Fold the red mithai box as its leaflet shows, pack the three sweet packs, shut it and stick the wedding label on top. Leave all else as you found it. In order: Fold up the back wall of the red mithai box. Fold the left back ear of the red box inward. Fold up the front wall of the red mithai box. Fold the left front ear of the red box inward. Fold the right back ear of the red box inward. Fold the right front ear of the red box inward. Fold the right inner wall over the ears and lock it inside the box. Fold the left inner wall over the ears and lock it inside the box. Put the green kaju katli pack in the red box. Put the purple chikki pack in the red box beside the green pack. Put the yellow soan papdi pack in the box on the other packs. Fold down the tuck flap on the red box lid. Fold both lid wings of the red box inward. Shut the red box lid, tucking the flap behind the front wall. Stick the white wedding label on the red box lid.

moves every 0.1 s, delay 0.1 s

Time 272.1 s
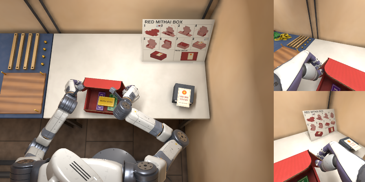C574 R484805341469583546583501556000t516540623i521555626m504552624r488551620l473551610e546795269 L425805348540583538569499428000t517461624i521445627m504450623r488453621l472451610e374808259

R487501499508510500500i499488496m500499500 L513501496507491498500
R491501500505505500500 L509500498504496499500
Rt498512496m500499500 L507501498502499499500
L505500499501501500500
hold
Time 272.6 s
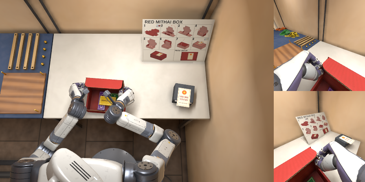C574 R481806341476579557590496543000t518541623i521558627m504551624r488550620l473551610e541797269 L428805347536579549578503438000t517460624i521444627m504450624r488453621l472451610e379810256

Rt496512495i499486494m500499499 Lt496488495i499514495r500501500
Rt498506498i499493498 Lt498494498i500507498
Rt501500500i500500501m500500501 Lt501500500i501500500m500501500r500499500
Rt500498500i500502500m500503500r500502500l500502500 Lt500502500i500498500m500498500r500497500l500498500
Rt500496500i500504499m500504500r500505500l500505500 Lt500504500i500496500m500495500r500495500l499496500
Rt498488500i500510499m500513501r500509500l500515500 Lt498511500i500490498m500487500r500483500l500487500
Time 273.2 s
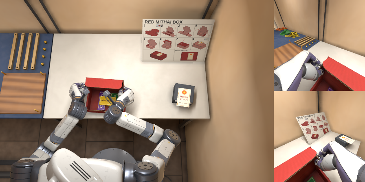C574 R481805341475578557590496544002t519540624i521560628m504552624r488551620l473551610e540797269 L428805347536579550578503438001t518461624i522441628m504449624r488453621l472451609e379810256

Rt497479500i500519496m500520501r500519501l499521500 Lt498520500i500480496m500480500r499474501l500476500
Rt497483500i500520496m500518501l500520500 Lt498516500i499481496m501475500r500478501
R499500500500500500500i500513495m500513500r500512501 Lt499510500m501479499r500487500l500488500
Ri500501500m500508500r500508500l500506499 Li500500501m501487499l501493499
Ri500494502m500503500r500505500 Li500505502m500501501r500498499
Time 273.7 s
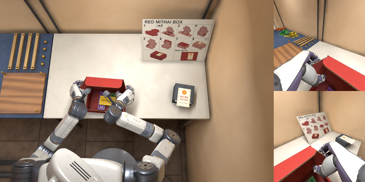C574 R481806341475579557589497545044t516520624i521581623m504575625r488571621l472576610e540797269 L429805347537579549577503437045t515480624i521419624m504421624r487426622l472426610e379810256

R503497500499498499500t500488500i500505502m500510500r500511501l500512500 L497496499499502501500t500513500i500494501m500495501r500489500l501486500
R509490499497494499500t500487500i500509501m500510500r500515500l500512500 L492488498496505502500t500513500i500490500m499495501r500486500l500486500
R516483499494490499500i500510500 L486480498494509502500i500491500r501485499
R522477499492486499500i500504500r500506499l500503499 L480476499492513503500m500498501r500495500e477488519
R525479501492482499500r500501500l500503499 L478480503493517502500r500501500
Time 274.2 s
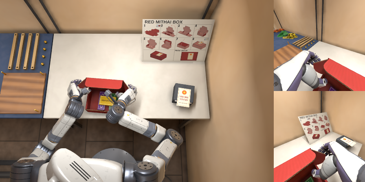C574 R484802341471582550585498552067t515507624i521588625m504588625r487589621l473587610e547794269 L425801346539582542572501430066t515493624i521412625m504412625r488409621l472410609e374808260

R526485504495480500500i500499500r500499500 L477487508495519500500
R525492507497479501500 L478494512497520498500
R524495509498479502500e545470480 L478497513498520498500
R524496511498479503500 L479497513498520498500
R524497511498479504500 L479498514498521497500
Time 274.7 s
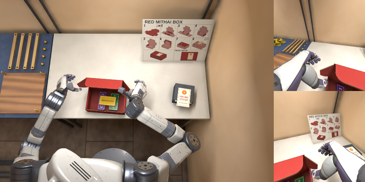C574 R494796342458584533566503575068t515506624i521588625m504588625r487589621l473589609e564784264 L416796350548584524549496413067t515494624i521412625m504412626r488411621l472411609e361802263

R521498511499479503500 L483498513499521497500
R517500510500480503500 L488501511500520497500
R511502509502480502500 L495503508501520498500
R505504507503480502500 L499505507502520498500
R501505506503479501500 L500505507503520499500
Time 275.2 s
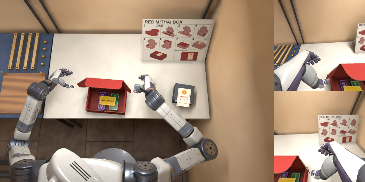C574 R503796346446582516536506593068t515506624i521588625m504588625r487589621l473589609e577770256 L409796354556582504517494402067t515494624i521412625m504412626r488411621l472411609e350795264

R500506506503479501500 L501506506504520498500
R500505507504479501500 L501506506504520498500
R500506507504479501500 L502506506503520498500
R499505507504480501500 L502505506503520499500
R499506507504480501500 L502505506504520499500
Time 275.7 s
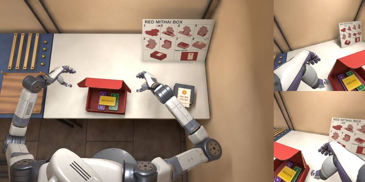C574 R503798349441581499498500600068t515506624i521588625m504588625r487589621l473589609e579766257 L410799357557581488480500402067t515494624i521412625m504412626r488411621l472411609e347791269

R497505506506480501500 L503505505506519498500
R496504505508481501500 L505504504509518497500
R494503503511482502500 L507503502511516496500
R494503502513484503500 L507502501512515495500
R493503501514484503500 L507503500513515495500
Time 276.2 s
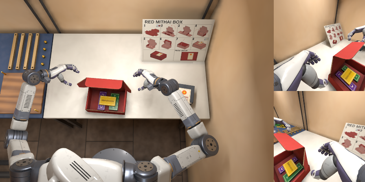C574 R502800351441581490470490595068t515506624i521588625m504588625r487589621l473589609e577769261 L412800359556581481454512412067t515494624i521412625m504412626r488411621l472411609e349790273

R493503501514484503500 L507503500513516495500
R492503501514484503500 L507503500513516495500
R493503501514485503500 L507503500513515494500
R494503500513486503500 L505502500512513495500
R496502499511488502500 L504502499510511496500
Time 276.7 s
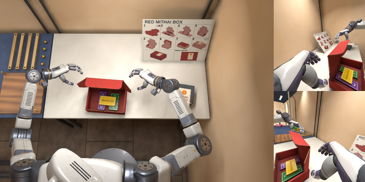C574 R498802352439579494447465577068t515506624i521588625m504588625r487589621l473589609e570777262 L416802359559579484434536433067t515494624i521412625m504412626r488411621l472411609e355793275

R497502499507492502500 L502501499506508498500
R499501500503496501500 L502501499503504499500
hold
R500500500
hold
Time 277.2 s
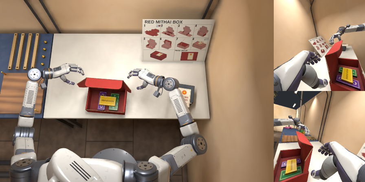C574 R497802352438578494440458568068t515506624i521588625m504588625r487589621l473589609e568780263 L417802359560579485430542443067t515494624i521412625m504412626r488411621l472411609e357793276

hold
hold
R493503501 L507503501
R485505502 L515506500
R477507502 L523508497
R474506500e493504506 L525507494
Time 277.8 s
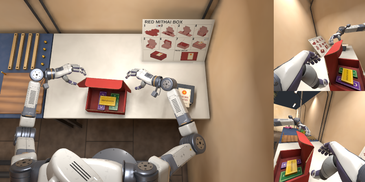C574 R492804352438578494440458568068t515506624i521588625m504588625r487589621l473589609e566781264 L421804358560579485430542443067t515494624i521412625m504412626r488411621l472411609e359794276

R472505496 L525505490
R474503494 L523502489500499500500
R477501494 L521501489500498500500
R479501494 L520501490500496499500
R481502493502499501500t500501501 L516502490501497498500
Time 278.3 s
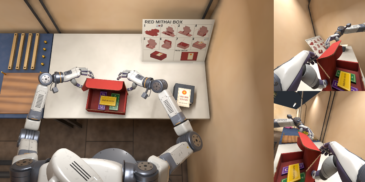C574 R481805350438578494440458568069t515504624i521588625m504588625r487589621l473589609e564783266 L431805354560579485430542442069t515496624i521412625m504412626r488411621l472411609e361797274

R484504491503496502500 L513504488503500497500
R488506485506492504500 L507507484506506494500t501497501
R493509480509489505500t501503500 L503509480509511492500
R496511477513488506500 L499512477512513491500t501497501
R497513476515487506500t502504500 L498513477514513491500
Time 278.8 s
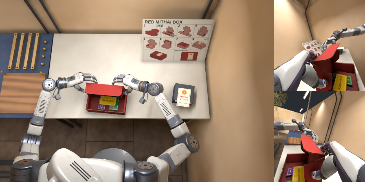C574 R475807344435576494436449557069t514504624i521588625m504588625r487589621l473589609e561787264 L435808347565575488431552451068t515495625i521412625m504412626r488411621l472411609e363801268

R497515476516487506500 L498516477515512492500t501498500
R497517477516488504500 L499517479515512493500
R498516482514490502500t502503501 L500516482514510495500t500497500i500503500m500501500r500506500l500505500
R498514486511492501500 L500513487511508497500t500494500i500504500m500502499l500505500
R499508492 L500508492506505499500l500503500
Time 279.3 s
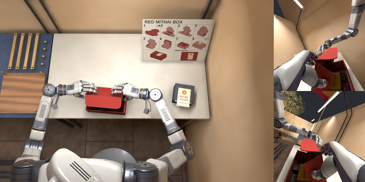C574 R474814334431573500431435530068t515505624i521588625m504588625r487589621l473589609e557794256 L435814337572569492431569478067t515494625i520412625m504413626r488415621l473414610e366805261

Lt501493500i501504500m500503500r500503500l499500498
Li501505500l499499498
Lt500496500i501504500r500502500
Rt501503500i500498500m500499500r500494500l500495500 Lt500498500i500503500
Rt501506500i500496500m500498500l499497500 Lt500499500i500502500
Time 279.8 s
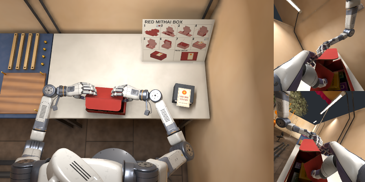C574 R474815333431573501430433526068t515506625i521588625m504588625r487588621l473588610e556795255 L435816336572569492431570483063t515493625i521413625m504416625r488419621l472417609e366805260

R501500499499501499500t500505500r500496500 L500500499500500501500t500499500i500501500
R502500498498502498500t500502500i500499500m500501500r500502500l499504499 L499500499498500504500t500499500i500499500r500499500
R505500496496503495500t500496500i500504500m500505500r500508500l500507498e513490499 L497499498496499508500t500502500i500498500m500497500r500497500l500498500
R507499495494504492500t500498500i500502500m500502500r500505500l499508498 L496498497495499511500t500501500i500501500m500499500r500499500
R509498494493505491500t501492499i500508500m500507500r500509500l499510496 L495498496495498513500t501501500i500499500m500497500r500497500l500498500
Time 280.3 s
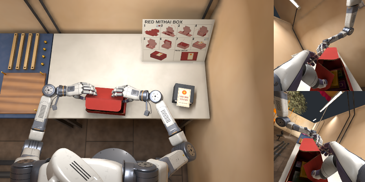C574 R475815332435576500428438530071t514504625i521590625m504589625r487588621l473587610e558793254 L434816335567574490426564480068t514495624i521410625m504415625r488418622l472416609e364804261

R508498493492506490500t501496499i500503500m500502500r500503500l499505498 L495498496494497513500l500499500
R507498493492508489500t501493500i500508500m500507500r500507500l500507497 L494497495493494514500t501508500i500492500m500489500r500485500l500489498
R505498491491510488500t500498500i500501500m500501500r500501500l500502499 L495497492493491514500t500505500i501496501m500495500r500491500l501491498
R504498490491512488500t500495500i500505500m500506500r500506500l500505498 L495497490493488514500t500509500i501492500m500490500r500487500l501491497
R502497489491513488500t500499500i500502500m500502500r500502500l500501500 L497497490493487513500t500503500i501497501m500497500r500497500l500497499
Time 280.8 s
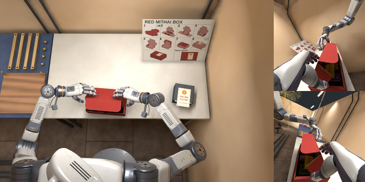C574 R479815328450587496424459550086t515497624i521600625m504595625r487596622l472597606e569783253 L430815332548587487416541464084t515502624i521400625m504406626r488405622l473407608e355800259

R501496490491514489500t500497500i500502500m500504500r500504500l500502499 L498496490493486513500t500504500i501497500m500495500r500495500l499493497
R499496490491515489500t500500501i500498500m500501500r500501500 L500496490493485512500t501500500m500499500r500499500l499496498
R497496491491516490500i501496501 L502496491494484512500t501500500i500504501
R495496491492517490500t500501500i500496501m500499500r500499500l500503499 L504496491494484511500t500499500
R495496493492517491500t500504501i500494502r500495500l500496502 L505496492494484510500t500496501m500501500r500504500l500503502
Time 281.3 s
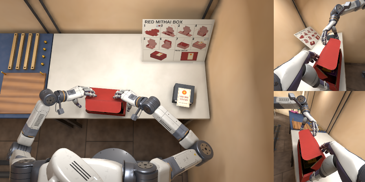C574 R479813323464593493432478570091t515495625i521603624m504599625r487599622l472599605e573778254 L430813328534593488421521442090t515505625i522397625m504402626r487401622l472402605e351799257

R494496494493517491500t500507501i500493502m500498500r500495500 L505496492494484510500t500493501i499506501m500502500
R494497495494516492500 L505497494495484509500t500493501r500504500
R494497496496515493500 L505497495497485507500
R494499498498514494500t500502500m500499500r500499500 L505499496499486506500t500497500i500504501m500502500r500502500l500501501
R494499498499513495500 L506499497500487505500
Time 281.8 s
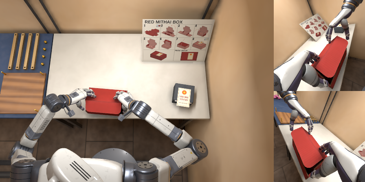C574 R476812321475597493454494588081t515502626i521598626m504597625r487594622l472595607e568783256 L432812325523597489439506421079t515497626i521401626m504404626r488406622l472405607e354801257

R494500499500512495500i499497500r500499500 L506499498500488505500t500498500r500502500
R494500499500512495500t500501500m500499500r500499500 L506500498500488504500t500498500i500504500m500501500l500501500
R493500499500512495500i500498500l500499500 L506500498501488504500m500501500
R494500499499512496500i500498500m500499500r500499500 L507500498501488505500t502496500m500502500r500501500
R494500500499511496500t504504500i500498500m500498500 L507500499500489504500t506493501i499503501m500502500
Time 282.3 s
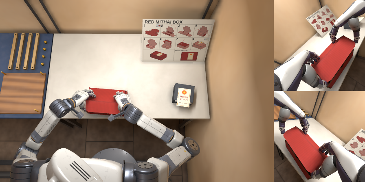C574 R474811321481598497471497596079t512502625i521595626m504596625r487593622l473594607e561789258 L434811324519598494454503411077t511498625i521404626m504406626r488408622l473410609e359803256

R495500500500509497500t507506501i500497500r500499500 L506500499500491503500t509490501m500502500r500502500l499497499
R496500500500506498500t510509501i499497500m500498500l500500501 L505500500500494502500t512488501i499503500r500501500
Rt505508501i500496501m500498500r500498500l500499501 Lt511490501m500502500
Rt499501499i500498500r500498500l500498501 Lt498500500i501503500m500502500r500502500l499500500
Ri500497500m500498500r500497500l500497501 Lt496500499i501504500m500503500r500504500l500502500
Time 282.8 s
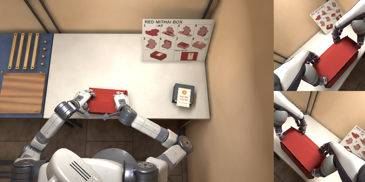C574 R473811321484599499481498598070t517508626i521593626m504593625r487591622l473593608e555793261 L435811324515599496464502407067t519489626i520407626m504408625r488410622l472410609e364805257

R499500500t499500499i500497500 Lm500503500
R499501500501500500500t499502500i500496500m500497500r500496500l500497501 L500501500501500500500t500499500
R500502500504501501500t500503500i500495500m500497500r500496500l500497501 L500503499503499498500t501496500i500504500m500504500r500503500l499500499
R501505499507502502500t500504500m500497500l500497501 L500505498507498497500r500503500l499500499
R501508498511502503500i500496500m500497500r500498500l500497500 L501508497511497495500t502496500l499499499
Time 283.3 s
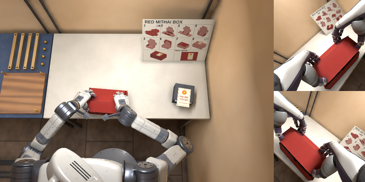C574 R473812321483598504483493598066t515509625i521589626m504589625r487586622l473588609e556793258 L436812324517599500465506406063t517489625i521410626m504412626r488415622l473417611e363806254

R501510498515502504500t500504500i500496500m500497500r500497500l500497500 L501510497514498494500t502496500i499504500m500503500r500503500l499499498
R501510497517500504500t500504500i500496500m500497500r500497500l500497500 L501511497516499493500t502496500i499504500m500504500r500503500l499499498
R501510497517499504500t500505500i500496500m500497500r500497500e511501467 L500511497517501493500t501496500i500504500r500503500l500501498
R500510497517498504500t501505500i500496500m500497500r500497500l500497500e510500468 L500511498517501494500t497496499i501505500m500504500r500503500l500501499
R500511498518498504500t501505499i500496500m500497500r500497500l500497500e506501468 L499511498517502494500t497496499i501505500m500504500r500503500l500502500
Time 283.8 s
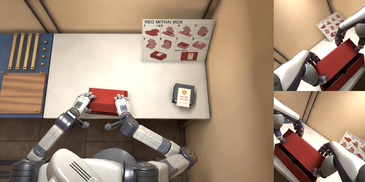C574 R473816321478594526484470594058t515512625i521585626m504585625r488582622l473584609e559795247 L436816324526594522468530410055t518485625i520414626m504416625r488419622l473418609e359806240

R500511498518498504500t501505499i500496500m500496500r500496500l500497500 L500511498516502494500t497496499i500505500m500505500r500504500l500503500
R500510499516498503500t500505500i500495500m500496500r500496500l499497500 L499511498515503494500t499496499i500505499r500504500l500504500
R500508499513498503500t500505500i500495500m500496500r500496500l499496500 L500509499513503495500t500496500m500504500r500504500
R500506500510498502500t500505500i500495500m500496500r500496500l500496500 L500507500510502496500t501495500i500504500m500504500r500503500l500503500
R499504500t501506499i500495499m500496499r500496500l500496500 L500504500i500504500r500501500l500503500
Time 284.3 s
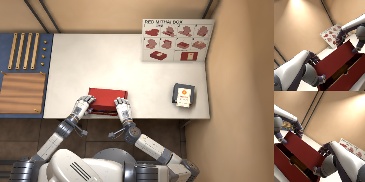C574 R473819321472583548483446583049t515517625i521580626m504580625r488577622l472579609e561796232 L436819324536583543469554422046t516481624i521419625m504421625r488424622l473422609e356805225

Rt501506499i500495499l500497500 Lt501494499i500504500m500503499r500501500l500503500
Ri500495499m500497499r500497500l500497500 Li500504500m500504499l500503500
Ri500495500m500497500r500499500 Li500505500
Rr500499500 Lm500504500r500501500
Rl500499500 Lm500503500
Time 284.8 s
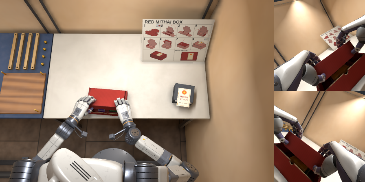C574 R473820321471581551483444581043t516520624i521577625m504576625r488573622l473574609e560796229 L436820324537581545469556423040t517478624i521422625m504423625r488425622l472426609e356804222

R500503499502499501500t500501500i500499500m500499500 L499503500502501499500t500499500i500501500m500501500
R500506498504498501500i500500499m500500499 L499506498504503498500t500501500i500499500m500499500r500499500l500499500
R500509496503497501500 L498509496503504499500
R500510495500497500500 L498510496500503501500
R500507497494498497500t500501500i500499500 L499508497494502504500
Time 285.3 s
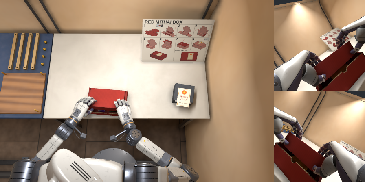C574 R473822319469579552481441578044t516519624i521578625m504577624r487574622l473573609e560796226 L436822323540579546467559426043t517479624i521421626m504422625r488425622l472426609e354803221

R500504498488500495500l500501500 L500504498488500507500
R500501499483501492500 L501501499485499510500t499498500
R500501499481501491500m500499501 L501501499483499511500
R500503498482499491500 L500503498483501512500
R500505498482496492500t499502499 L499506498483504511500m500502499
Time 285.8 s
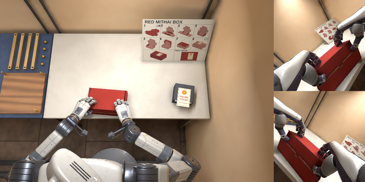C574 R473824318478592533477462589044t516519624i521577625m504578625r488573622l473574609e562794237 L436824321528592529461538416043t517479624i521421625m504421625r488424622l472425609e352803230

R500508498483494493500t499501500i500499501e503490533 L499508499485506510500i500502500
R500510499484494493500i500499500m500497499e502490531 L499510499486507509500
R500511500487495494500t500499500 L500510500488506508500
R500510500489496495500 L500510500490504507500m500502500
R500508500492497496500 L500508500493502505500
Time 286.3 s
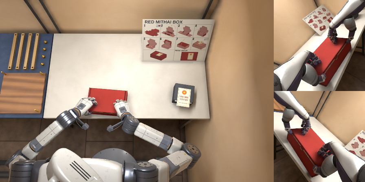C574 R473829316487599506465490593042t515520624i521576625m504577624r488573622l473574609e563790253 L435829320513599503449510415040t517478624i521423625m504423624r488424622l472425609e352802248

R500505500494498497500 L500506500495501504500
R500503500 L500503500497501502500
hold
hold
R500498499 L500496499m500500501
